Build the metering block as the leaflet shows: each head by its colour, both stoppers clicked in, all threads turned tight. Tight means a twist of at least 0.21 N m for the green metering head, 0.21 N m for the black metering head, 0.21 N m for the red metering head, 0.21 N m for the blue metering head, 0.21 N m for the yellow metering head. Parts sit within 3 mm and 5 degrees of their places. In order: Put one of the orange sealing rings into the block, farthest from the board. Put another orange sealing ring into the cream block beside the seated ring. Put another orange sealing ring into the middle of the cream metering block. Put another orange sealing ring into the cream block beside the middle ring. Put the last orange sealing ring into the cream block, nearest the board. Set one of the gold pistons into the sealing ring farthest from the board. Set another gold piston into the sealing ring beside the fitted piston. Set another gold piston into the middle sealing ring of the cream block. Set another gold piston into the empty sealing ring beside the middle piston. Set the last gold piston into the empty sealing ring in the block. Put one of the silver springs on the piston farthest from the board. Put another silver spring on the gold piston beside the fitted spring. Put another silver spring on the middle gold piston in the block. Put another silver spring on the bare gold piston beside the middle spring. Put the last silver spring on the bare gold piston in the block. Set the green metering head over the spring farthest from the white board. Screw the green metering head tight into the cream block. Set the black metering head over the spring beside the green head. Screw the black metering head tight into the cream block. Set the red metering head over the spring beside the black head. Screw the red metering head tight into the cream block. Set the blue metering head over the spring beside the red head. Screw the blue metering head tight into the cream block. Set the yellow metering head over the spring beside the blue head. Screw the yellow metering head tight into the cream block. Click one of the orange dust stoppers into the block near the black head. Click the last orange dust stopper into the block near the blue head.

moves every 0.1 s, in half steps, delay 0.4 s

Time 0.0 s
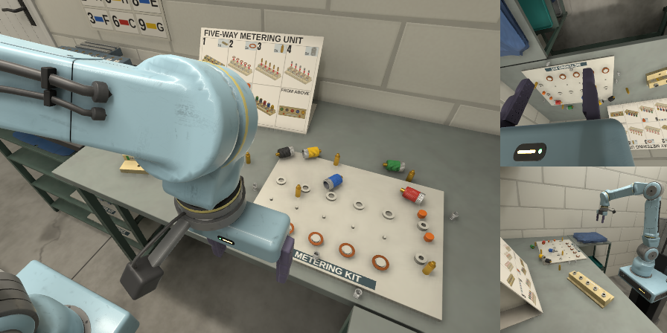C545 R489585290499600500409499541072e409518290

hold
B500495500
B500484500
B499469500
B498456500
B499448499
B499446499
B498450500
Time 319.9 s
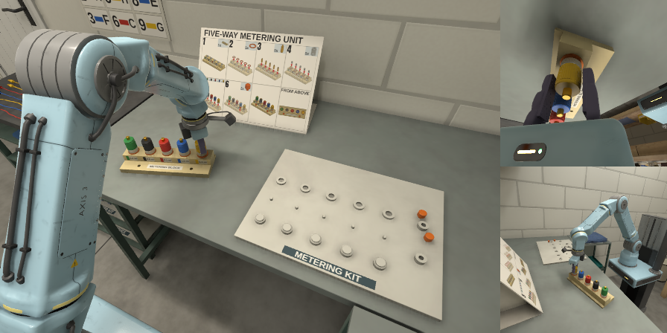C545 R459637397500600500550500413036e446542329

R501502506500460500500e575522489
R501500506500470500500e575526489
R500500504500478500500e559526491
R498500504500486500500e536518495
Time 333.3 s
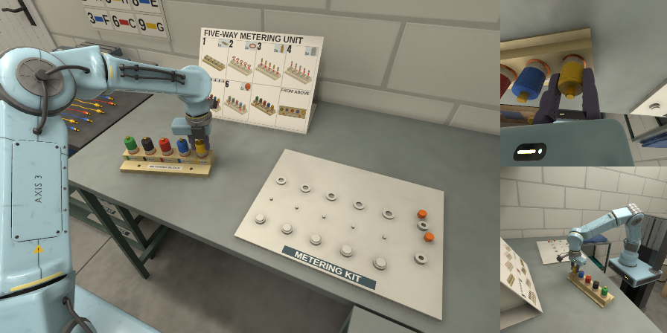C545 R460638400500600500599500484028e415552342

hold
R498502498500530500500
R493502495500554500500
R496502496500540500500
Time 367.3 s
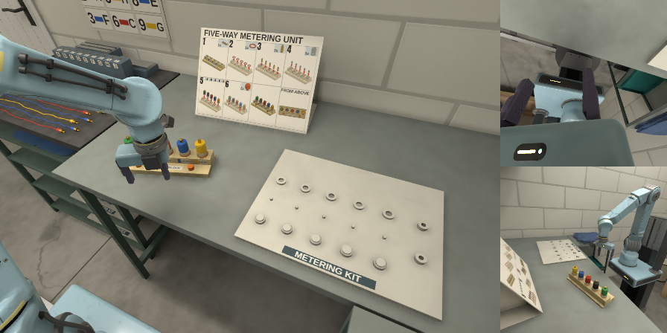C545 R444621358500600500599500510072e411523299

hold
hold
hold
hold
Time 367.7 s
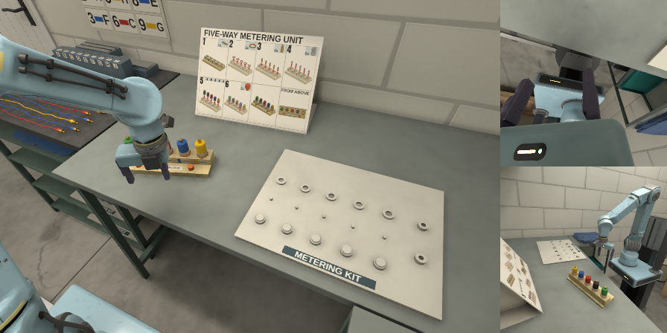C545 R444621358500600500599500510072e411523299

done
